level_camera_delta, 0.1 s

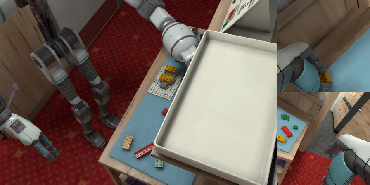R -463 847 413, 1 100 0, 79 -1 -61, 119, tips 21 -14 152, 30 130 154, 6 130 155. L 223 1063 633, 1 100 -2, -72 2 70, 14, tips 22 -34 154, 23 -82 155, 9 -54 92. Base. Camera 1096, -10 80 59, 99 12 0

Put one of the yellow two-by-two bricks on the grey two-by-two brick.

R500500500t500500500i500500500 L500500500500500500486t501482494i502518494m500501496 B500500500
